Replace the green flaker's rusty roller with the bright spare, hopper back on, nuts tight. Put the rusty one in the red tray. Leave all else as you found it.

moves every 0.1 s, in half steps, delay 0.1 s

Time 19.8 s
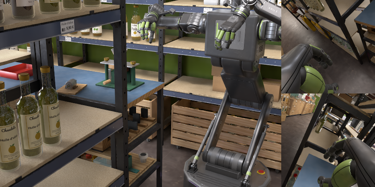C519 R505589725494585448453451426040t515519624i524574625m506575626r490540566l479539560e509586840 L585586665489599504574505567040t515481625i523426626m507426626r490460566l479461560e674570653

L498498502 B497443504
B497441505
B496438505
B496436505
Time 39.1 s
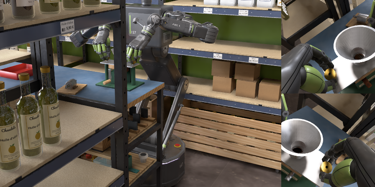C519 R455615738519598493463500407021t515529625i524565626m506566626r490540566l479539560e408605813 L489615719484598512562500578022t515473625i524436625m507434626r490460566l479461560e586587744

Rm500493497r500500497l501500497 Lt501487496i499507498m499510497l501500497
R500496504t500511497i500495499m500492497r500500497l501500497 L500496504t500490497i499505498m500508497r500500497
R500492504r500500497 L500492504r500500497l501499497
R500490504r500500497l500500498 L500488504
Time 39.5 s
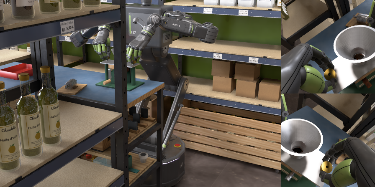C519 R455615738518598493463500407020t516530624i524564625m506566625r491540562l479539556e408605813 L489615719484598512562500578020t515471624i524438625m506436626r491460563l480461557e586587744

R500492504i499496499r500500497l500500498 Lt500488497i499506499m499508497r500500497
R500494504 Lt500490497i499505499r500500497l500500498
Rr500501498l500501498 Lt500488497i499506499l500500498
Lt500487496i499507498m500509497r499499498l500500498
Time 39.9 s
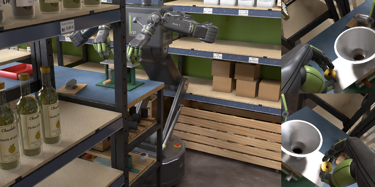C519 R455614738518598493463500407020t516530624i524564625m506566625r491540559l479539553e408604813 L489614719484598512562500578019t515471624i523438625m506436626r491460559l479460554e586587744

R500496504 L500494504t500491498i500505499m500507498r499499498l500499498
R498482504r499501499l500501499 L502482504m500507497
R496470506 L504470502t500490497i499505498m500508497r500499499l500499499
R483472513t499511497r499501499l500501499 L516472495t500488497i499506498r500498499
